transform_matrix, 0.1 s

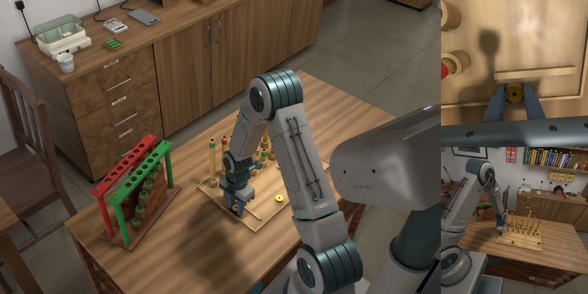R 447 -151 24, 0 0 -100, -100 3 0, 26. Base. Camera -96 516 1119, 49 -53 -69, -74 -68 0
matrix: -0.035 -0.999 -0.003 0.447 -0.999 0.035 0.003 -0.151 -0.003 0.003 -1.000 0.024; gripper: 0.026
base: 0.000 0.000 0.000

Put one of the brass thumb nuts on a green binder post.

matrix: -0.026 -1.000 0.003 0.448 -1.000 0.026 -0.003 -0.150 0.003 -0.003 -1.000 0.047; gripper: 0.000
